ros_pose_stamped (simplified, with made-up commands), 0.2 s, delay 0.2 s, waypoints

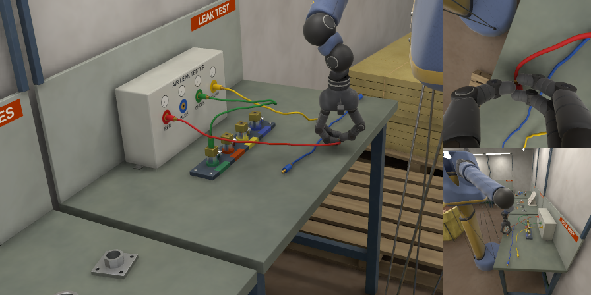R 373 -330 27, 1 -9 -100, 99 16 -1, 0, tips 0 -14 158, 15 9 163, -15 0 158. Base. Camera 141 1365 852, 30 -85 -44, -95 -30 -7
pose: {position: {x: 0.3728, y: -0.3297, z: 0.0275}, orientation: {x: 0.648, y: 0.760, z: -0.032, w: 0.031}}
gripper: {position: 0.0000}
thumb: {thumb_x: 0.0000, thumb_y: -0.0143, thumb_z: 0.1579}
index: {index_x: 0.0152, index_y: 0.0086, index_z: 0.1633}
middle: {middle_x: -0.0152, middle_y: 0.0001, middle_z: 0.1577}
base: {forward: 0.0000, left: 0.0000, turn_left: 0.000}

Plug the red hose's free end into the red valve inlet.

pose: {position: {x: 0.3771, y: -0.3320, z: 0.0211}, orientation: {x: 0.594, y: 0.804, z: -0.020, w: 0.028}}
thumb: {thumb_x: 0.0000, thumb_y: -0.0093, thumb_z: 0.1559}
index: {index_x: 0.0152, index_y: -0.0022, index_z: 0.1569}
middle: {middle_x: -0.0152, middle_y: -0.0006, middle_z: 0.1575}
base: {forward: 0.0002, left: -0.0001, turn_left: 0.001}
